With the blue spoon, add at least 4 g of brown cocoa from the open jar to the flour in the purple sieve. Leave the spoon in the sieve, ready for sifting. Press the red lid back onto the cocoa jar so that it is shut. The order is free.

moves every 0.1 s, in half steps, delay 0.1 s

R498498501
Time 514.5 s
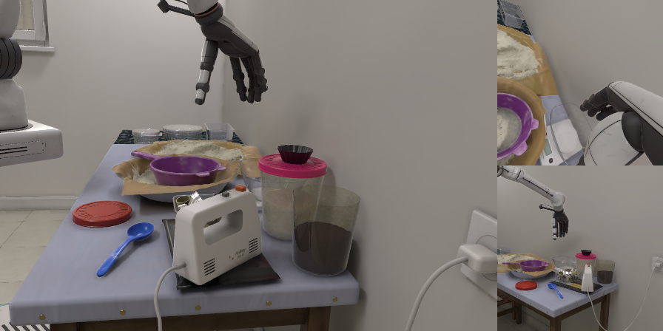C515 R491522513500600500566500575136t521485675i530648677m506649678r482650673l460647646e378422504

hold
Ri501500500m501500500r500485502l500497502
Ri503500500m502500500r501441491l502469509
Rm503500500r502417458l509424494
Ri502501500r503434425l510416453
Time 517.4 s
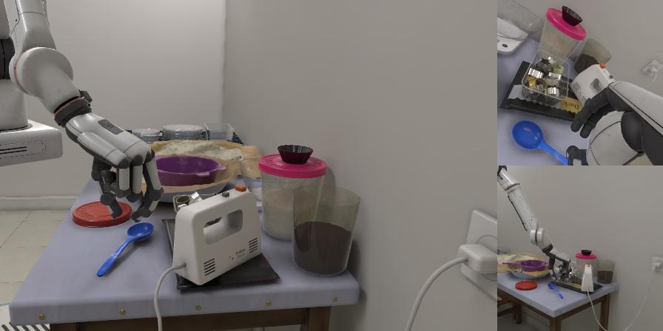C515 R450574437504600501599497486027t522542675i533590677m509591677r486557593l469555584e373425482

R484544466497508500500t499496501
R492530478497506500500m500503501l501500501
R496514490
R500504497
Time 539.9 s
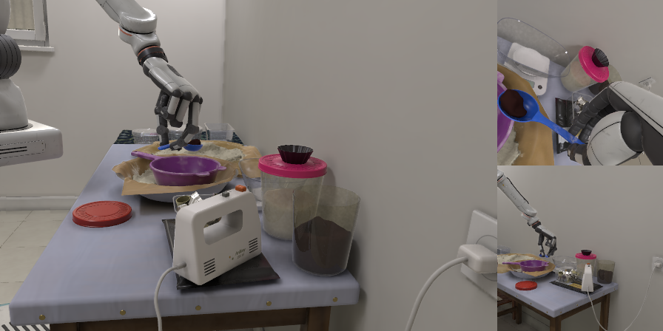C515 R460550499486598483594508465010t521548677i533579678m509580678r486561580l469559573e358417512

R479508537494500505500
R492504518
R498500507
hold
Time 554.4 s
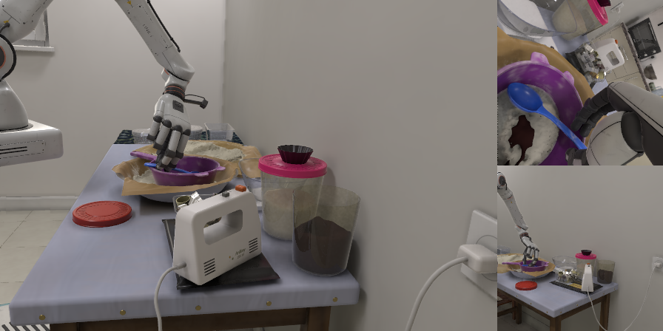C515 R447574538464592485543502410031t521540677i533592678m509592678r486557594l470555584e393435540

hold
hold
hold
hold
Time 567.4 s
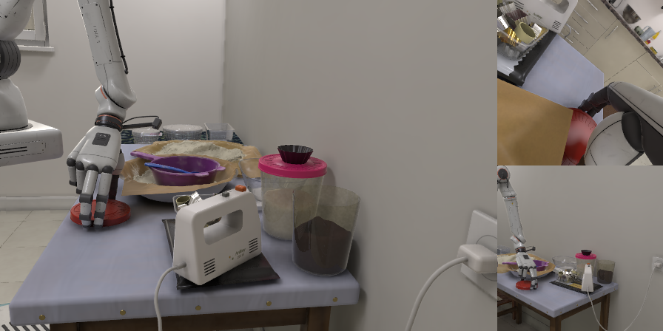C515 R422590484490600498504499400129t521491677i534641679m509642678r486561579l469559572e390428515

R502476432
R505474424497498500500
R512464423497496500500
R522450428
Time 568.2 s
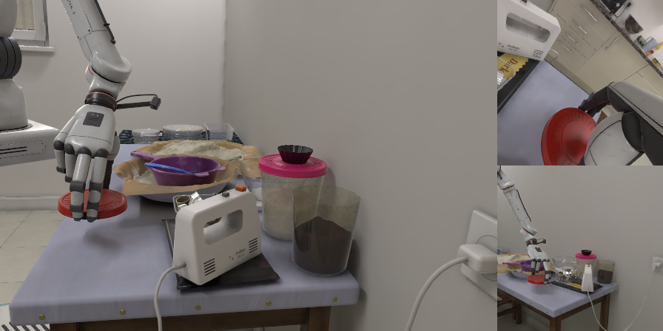C515 R430572456490600499510500401128t521492677i534642679m508642678r486561580l469559572e374421504

R573422471499488498500
R577426476499486498500
R584434477499486498500
R588446479499486498500
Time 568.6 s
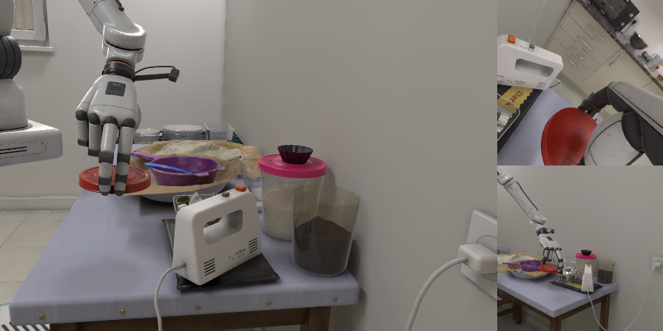C515 R445555449491600497519499402128t521492677i534642679m508642678r486561579l469559572e369419504

R594460480499484498500
R601468481499482498500
R603478484499482498500t499533503m501483500
R606482485499482498500
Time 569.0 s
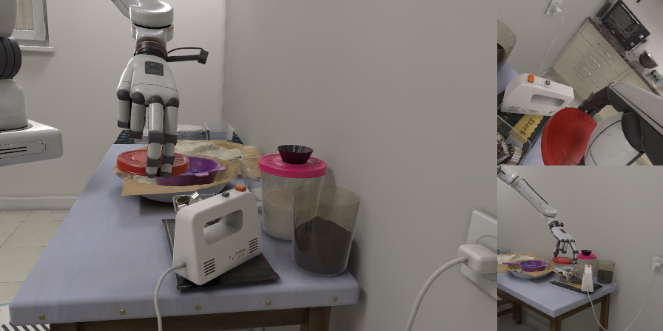C515 R466546444491599496531499405128t521492677i534642679m508642678r486561579l469559572e376422502

R607488486500480497500
R610492486500480497500
R609496488500482497500
R610500489499482496500
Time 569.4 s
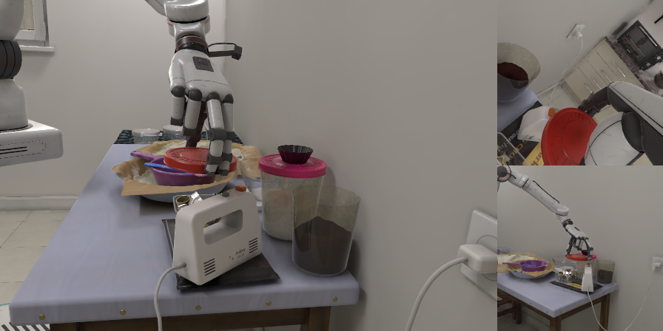C515 R489543441490599495544500410128t520492677i534642679m509642678r486561580l469559572e389428498

R608502490499480496500t502533504
R610502492499480496500
R605504493499484496500
R598508497499486496500
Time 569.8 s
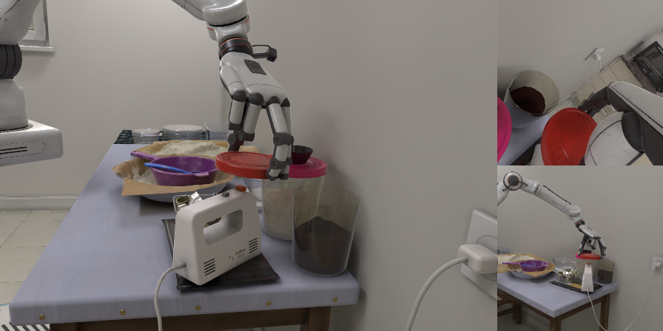C515 R513543439491599494556500417129t520492677i534641679m509642678r486561579l469559572e404440494

R595512499499486496500
R588516503499488496500
R576518505499492496500
R563520506499494496500
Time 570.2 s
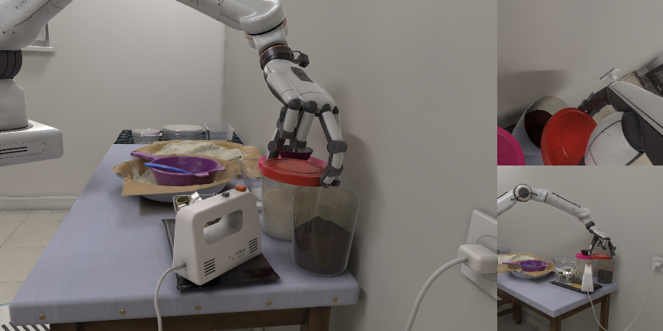C515 R534546439492599493564500423129t520492677i534641679m509642678r486561579l469559572e417455491

R544518504
R530516503
R515510502
R507506502
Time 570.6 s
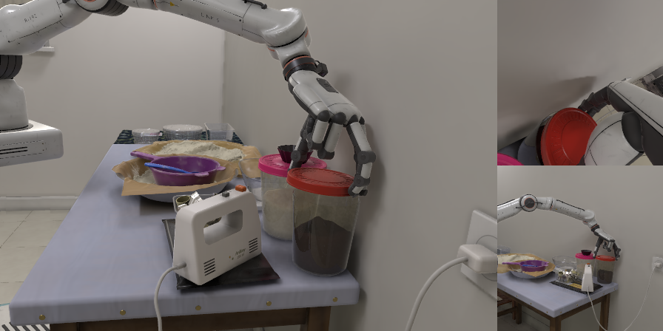C515 R544550439493599493566499425129t520492677i534641679m509642678r486561579l469559572e424468491

hold
hold
R497500500
hold
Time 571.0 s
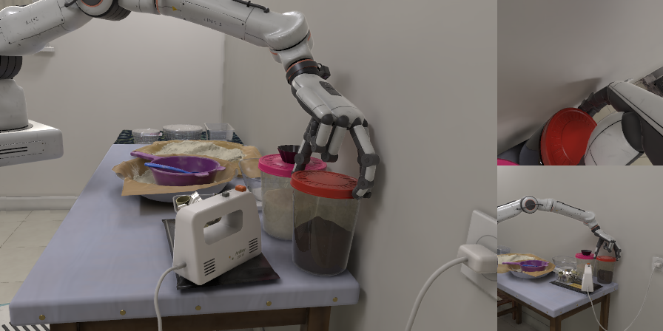C515 R546551440493599492566499425129t520492677i534641679m509642678r486561579l469559572e425469491

hold
R498500501
R500504503
R498512504
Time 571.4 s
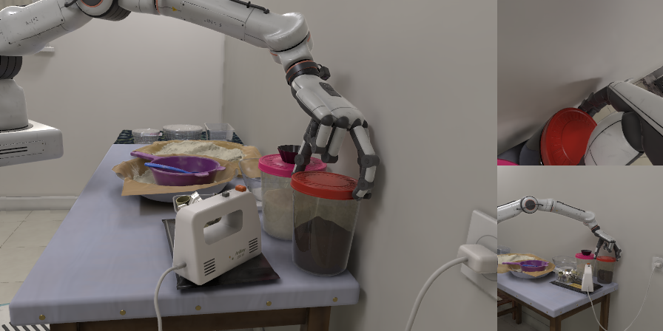C515 R546552440494600492566498425129t520492677i534641679m509642678r486561579l469559572e425469491

R498516504
R500518503
R500516500
R497516500
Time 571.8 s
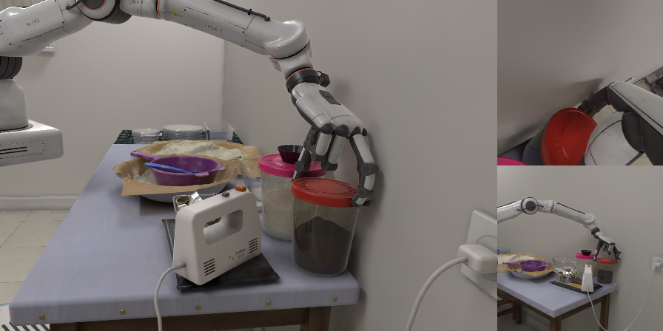C515 R546556440493599492566499425129t520492677i534641679m509642678r486561580l469559572e426471491

R497514500
R497510500
R497506500
Rt502534504m499483501
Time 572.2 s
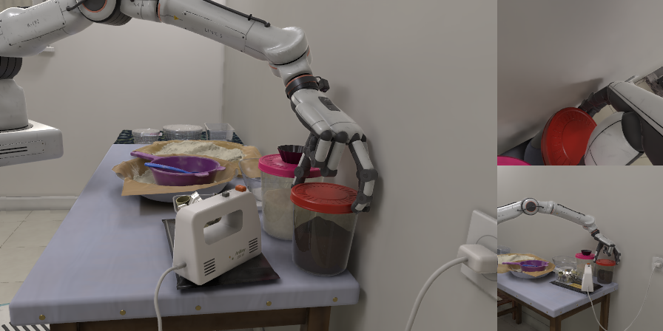C515 R546558440494600492566498425129t520491677i534641679m509641678r486561579l469559572e426472491

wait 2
R497512500
R497518500
R497524500
R496530501
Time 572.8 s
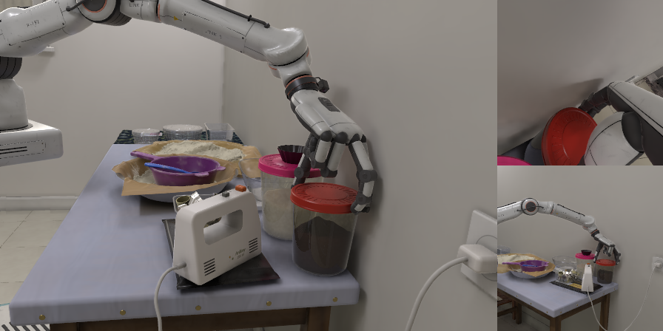C515 R546558440494600492566498425129t520491677i533641679m508641678r486561579l469559572e426472491

R496534501t502536504m501485500
R496538501
R494540500
R494542500
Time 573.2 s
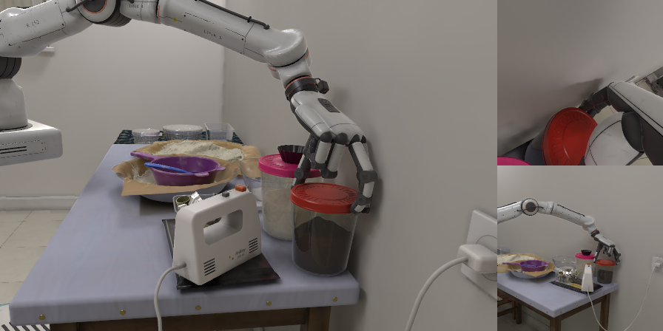C515 R547559440495600492566497425129t519490677i533640679m508640678r486561579l469559572e426473491

hold
hold
R494528500
R494516500
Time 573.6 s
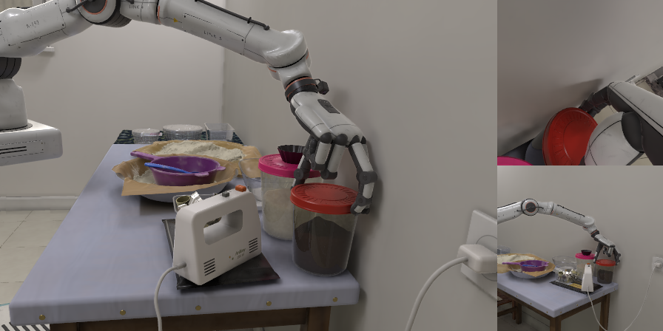C515 R547559440495600492566497425129t519490677i533640679m508640678r486561579l469559572e426473491

R494506500
R494496500
R497490500
R497486500
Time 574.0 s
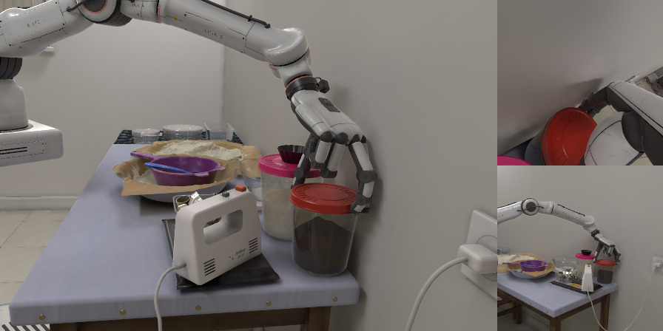C515 R546558440494600493566499425128t521491677i534641679m509641678r486561579l469559572e426472491

R497484500
Rt500535503m500484500
R498488501
R498492501
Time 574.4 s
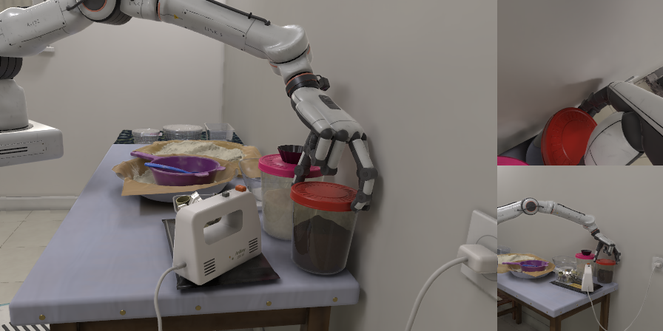C515 R546557440494600492566499425128t521492677i534641679m508641678r486561579l469559572e426471491

hold
hold
R496498498
R493502498t499534504
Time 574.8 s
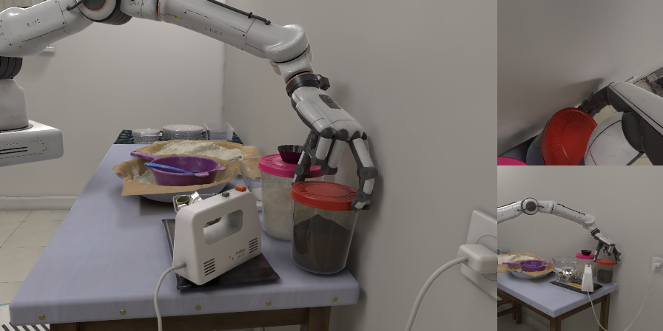C515 R546557440494600492566498425128t521492677i534641679m508641678r486561579l469559572e426471491

R493506498
R497504500
R497502500
hold
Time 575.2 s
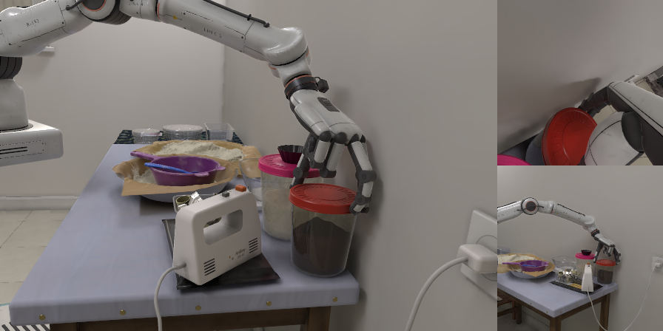C515 R546558440494600492566498425128t519491677i534641679m508641678r486561579l469559572e426471491

hold
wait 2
Rt501517503i500492501m500492500
Rt501500500i500499500m500499500
Rt500499500i500501500m500501500
